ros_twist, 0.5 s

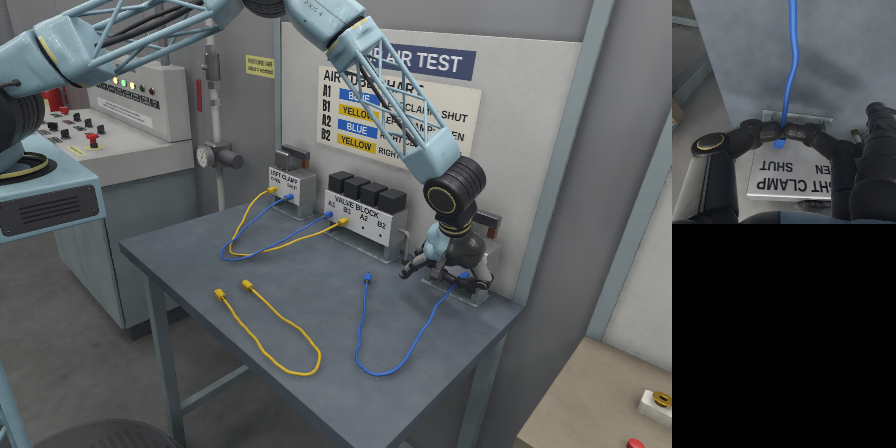R 716 -537 71, 40 5 -92, -12 99 0, 0, tips 0 -14 159, 30 111 167, 0 8 161, -30 113 166. Camera -47 -886 577, 66 62 -43, 70 -71 5

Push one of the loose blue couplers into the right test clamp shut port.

twist: {linear: {x: 0.017, y: 0.000, z: 0.001}, angular: {x: 0.00, y: 0.00, z: 0.00}}
gripper: {position: 0.000}
thumb: {thumb_x: 0.000, thumb_y: 0.000, thumb_z: 0.000}
index: {index_x: 0.000, index_y: 0.007, index_z: -0.005}
middle: {middle_x: 0.000, middle_y: 0.000, middle_z: 0.000}
ring: {ring_x: 0.000, ring_y: 0.007, ring_z: -0.004}
